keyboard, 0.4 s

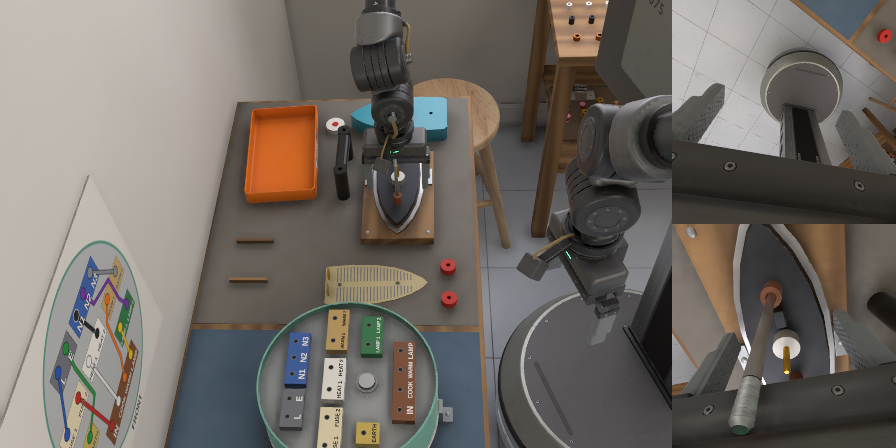R 9 1112 979, 1 100 0, -100 1 7, 92. L 225 878 554, 0 100 0, -27 0 96, 110. Base. Camera 1930, -8 78 62, 100 10 0

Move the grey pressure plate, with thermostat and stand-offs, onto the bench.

R> f8
